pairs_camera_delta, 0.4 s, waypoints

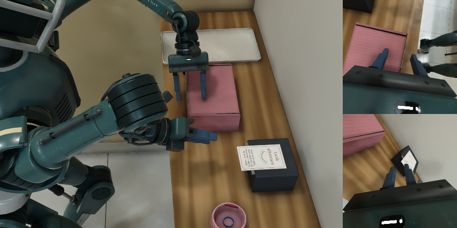R 95 62 1134, 89 17 42, 45 -28 -85, 24. L 56 -53 1273, 8 97 23, -100 8 4, 61. Base. Camera 1007, 0 -66 -75

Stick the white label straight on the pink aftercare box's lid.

R: position x=+27 y=+26 z=-11 rotation rx=-14.8 ry=-5.8 rz=-4.4 | L: position x=+0 y=+2 z=+2 rotation rx=+0.2 ry=-0.2 rz=+0.2 grip=+1 | base forward=+0 left=+0 turn_left=+0.0
